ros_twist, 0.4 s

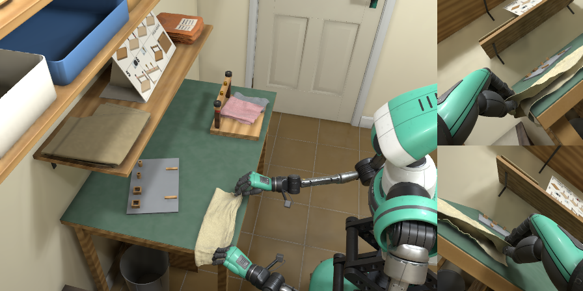R 596 -79 33, 75 16 -64, 63 13 77, 0, tips 15 40 125, 23 49 125, 4 47 126, -12 47 122, -28 49 109. L 598 215 34, 72 -26 -64, -59 24 -77, 0, tips 15 -39 125, 21 -50 126, 5 -49 126, -12 -47 122, -28 -49 110. Base. Camera 411 1000 1286, 18 -72 -67, -97 -24 0

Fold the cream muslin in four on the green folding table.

right_twist: {linear: {x: -0.001, y: 0.001, z: -0.003}, angular: {x: 0.00, y: 0.00, z: 0.00}}
right_gripper: {position: 0.000}
right_thumb: {thumb_x: 0.000, thumb_y: 0.000, thumb_z: 0.000}
right_index: {index_x: 0.000, index_y: 0.000, index_z: 0.000}
right_middle: {middle_x: 0.000, middle_y: 0.000, middle_z: 0.000}
right_ring: {ring_x: 0.000, ring_y: 0.000, ring_z: 0.000}
right_little: {little_x: 0.000, little_y: 0.000, little_z: 0.000}
left_twist: {linear: {x: -0.002, y: 0.000, z: 0.000}, angular: {x: 0.01, y: 0.01, z: 0.01}}
left_gripper: {position: 0.000}
left_thumb: {thumb_x: 0.000, thumb_y: 0.000, thumb_z: 0.000}
left_index: {index_x: 0.000, index_y: 0.000, index_z: 0.000}
left_middle: {middle_x: 0.000, middle_y: 0.000, middle_z: 0.000}
left_ring: {ring_x: 0.000, ring_y: 0.000, ring_z: 0.000}
left_little: {little_x: 0.000, little_y: 0.000, little_z: 0.000}
cmd_vel: {linear: {x: 0.000, y: 0.000}, angular: {z: 0.000}}
